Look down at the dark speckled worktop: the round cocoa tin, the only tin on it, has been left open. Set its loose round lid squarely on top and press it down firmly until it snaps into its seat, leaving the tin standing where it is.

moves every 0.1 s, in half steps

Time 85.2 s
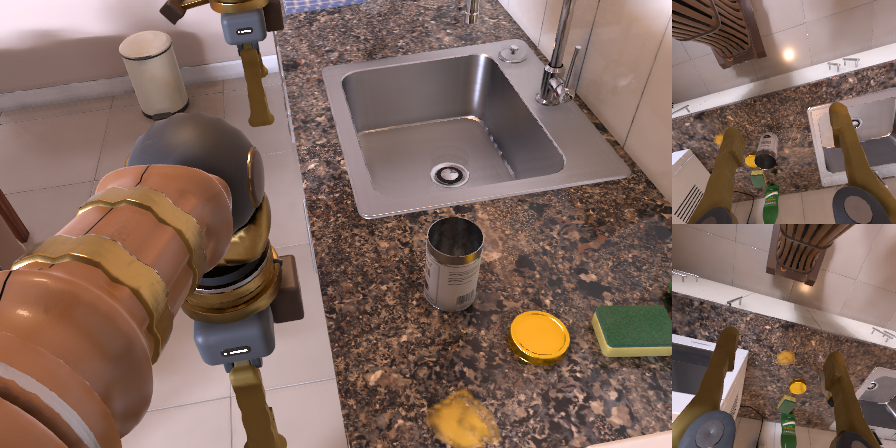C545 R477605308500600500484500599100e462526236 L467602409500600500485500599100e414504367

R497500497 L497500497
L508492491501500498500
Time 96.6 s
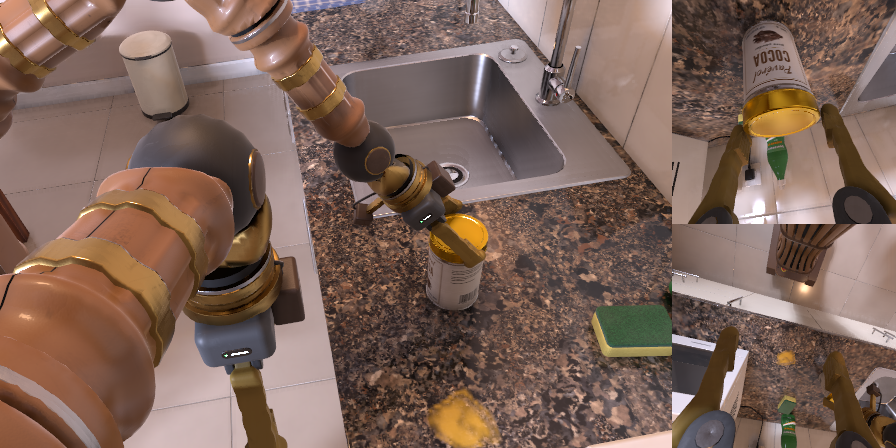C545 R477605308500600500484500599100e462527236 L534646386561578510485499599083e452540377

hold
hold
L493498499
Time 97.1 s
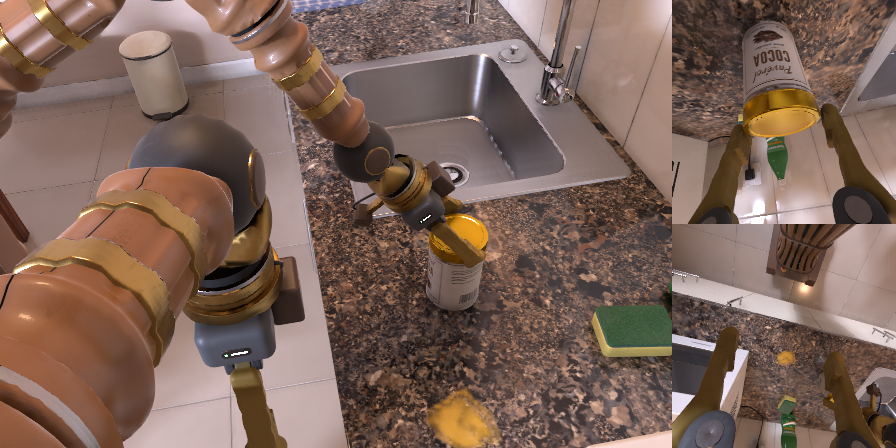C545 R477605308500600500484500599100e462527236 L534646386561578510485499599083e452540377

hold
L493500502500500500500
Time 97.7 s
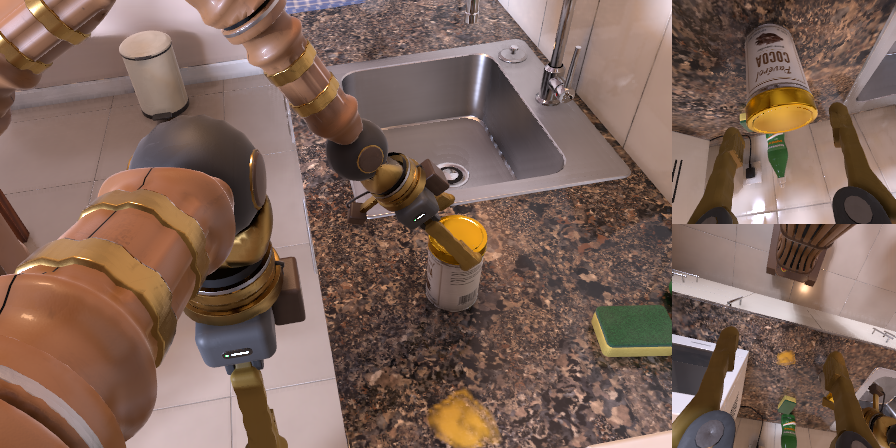C545 R477605308500600500484500599100e462527236 L532644385561578510484499599100e450537377

L441430491
L438426491
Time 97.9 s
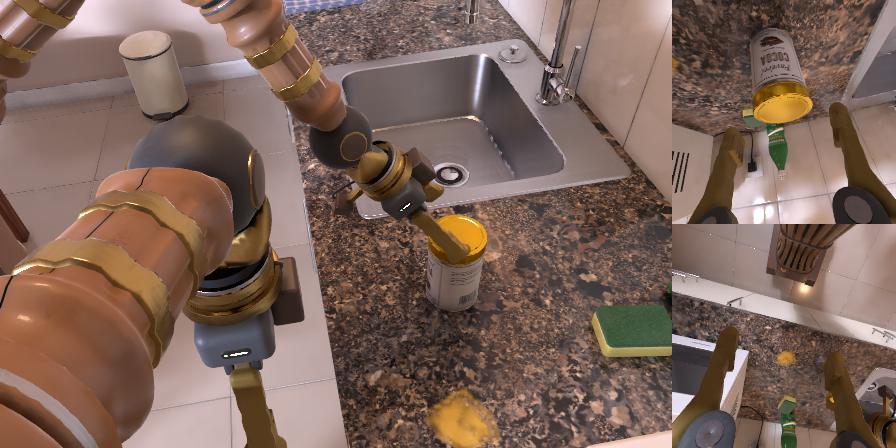C545 R477605308500600500484500599100e462527236 L528640385562578510484499599100e446531377

L439428492
L449440493
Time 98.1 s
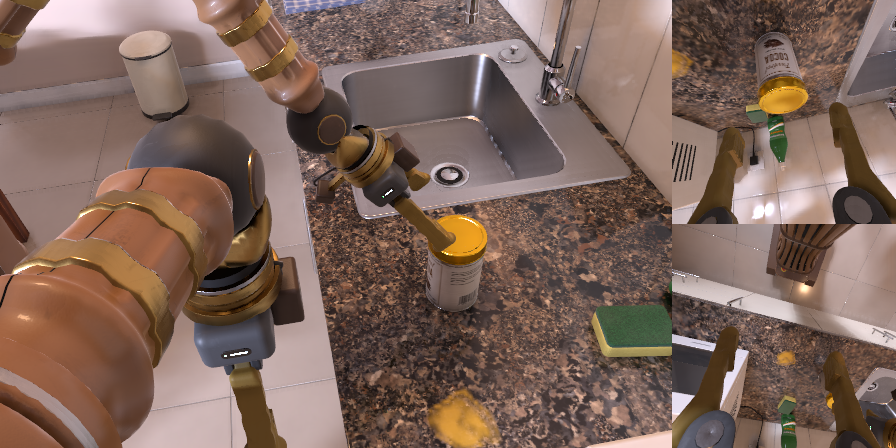C545 R477605308500600500484500599100e462527236 L522631384562578510484499599100e441524376

L460452496
L474472497
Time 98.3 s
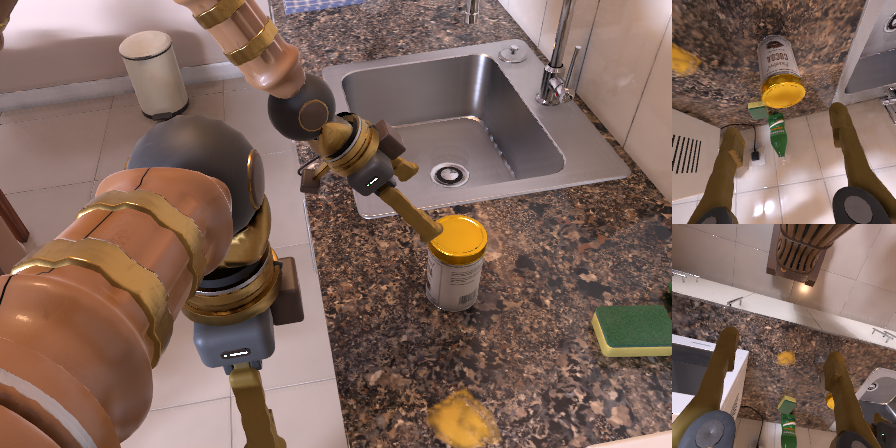C545 R477605308500600500484500599100e462527236 L518627383562578510484499599100e437520375

L487486500
hold
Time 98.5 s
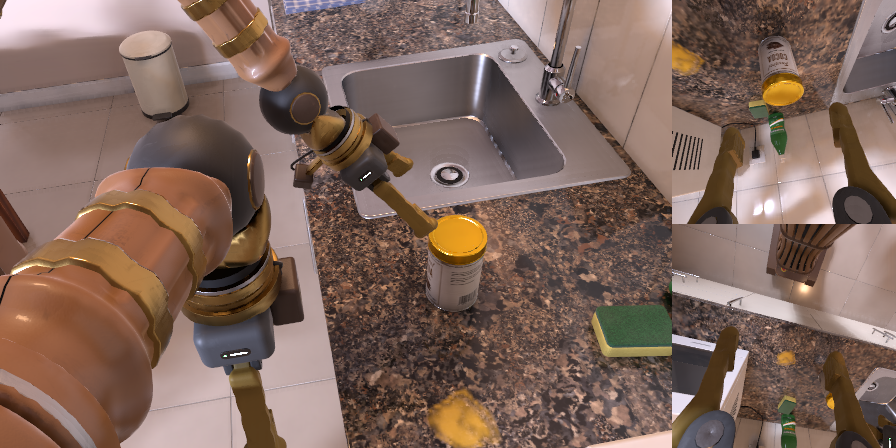C545 R477605308500600500484500599100e462527236 L517625383561578510484499599100e435518375

hold
hold
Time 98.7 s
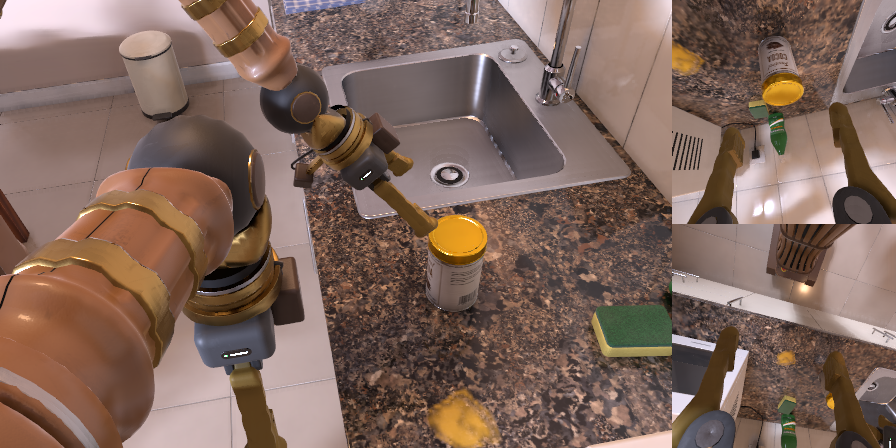C545 R477605308500600500484500599100e462527236 L517625383561578510484499599100e435518375

hold
hold
L496500499
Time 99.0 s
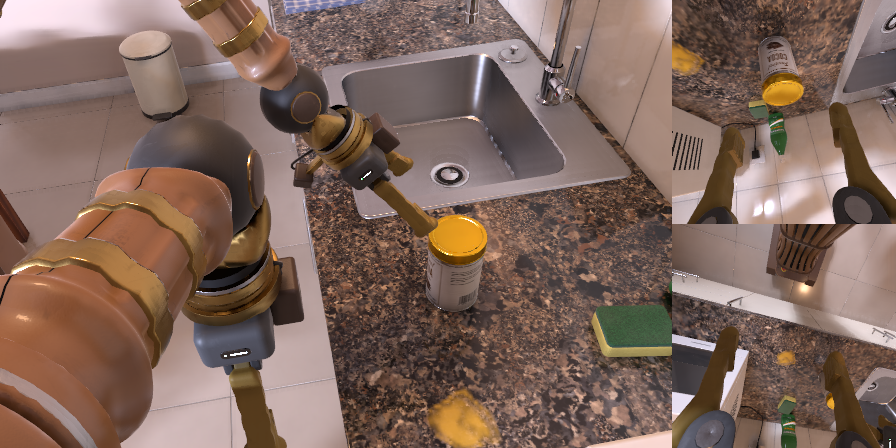C545 R477605308500600500484500599100e462527236 L517625383561578510484499599100e435518374

hold
hold
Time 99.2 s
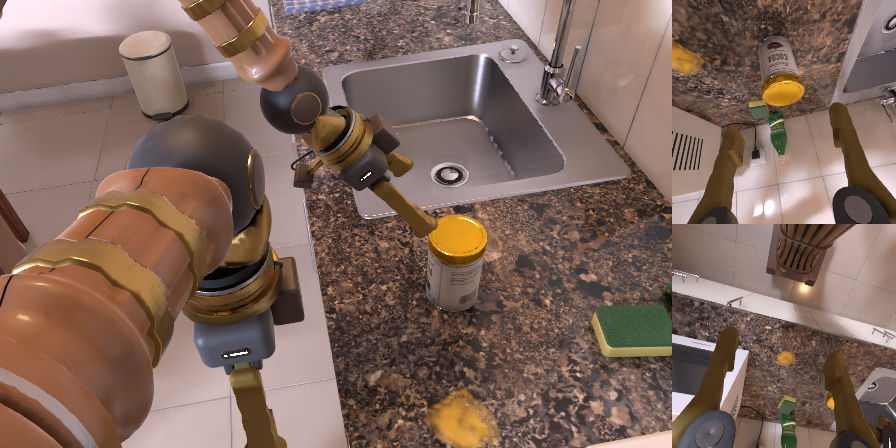C545 R477605308500600500484500599100e462527236 L517625383561578510484499599100e435518374

hold
hold
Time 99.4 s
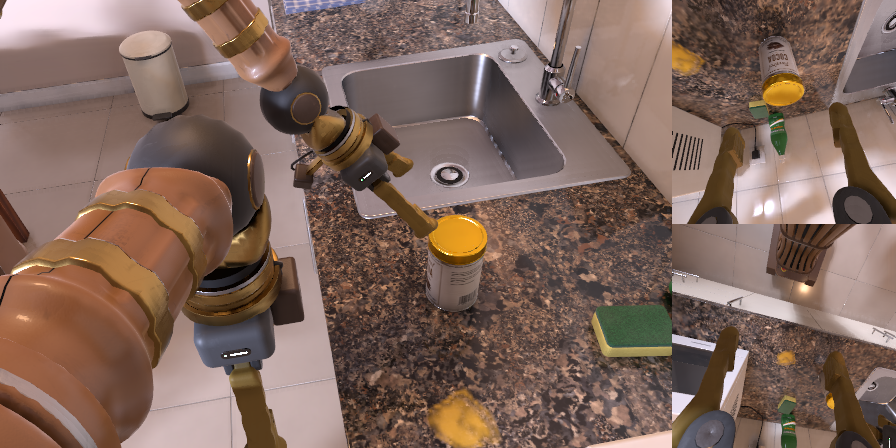C545 R477605308500600500484500599100e462527236 L517625383561578510484499599100e435518374

hold
hold
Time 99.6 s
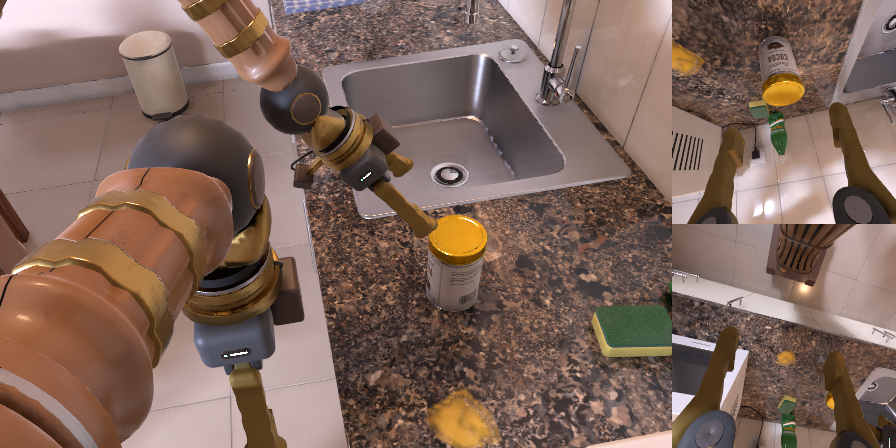C545 R477605308500600500484500599100e462527236 L517625383561578510484499599100e435518374

hold
hold
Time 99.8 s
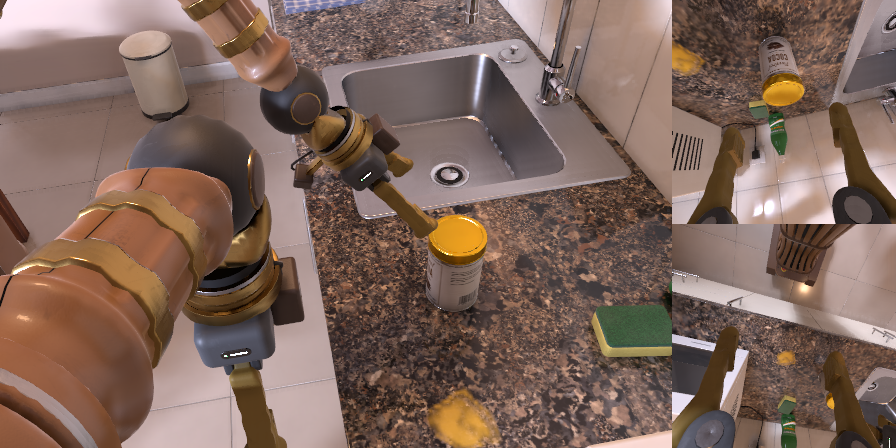C545 R477605308500600500484500599100e462527236 L517625383561578510484499599100e435518374

hold
hold
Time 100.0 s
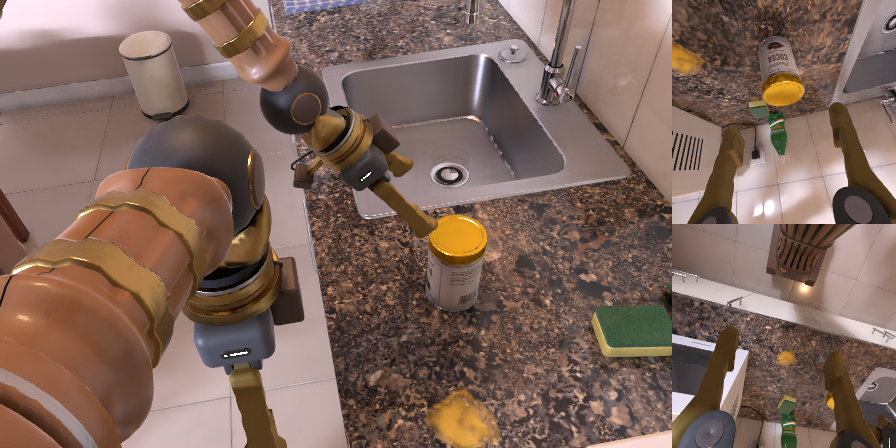C545 R477605308500600500484500599100e462527236 L517625383561578510484499599100e435518374

hold
hold
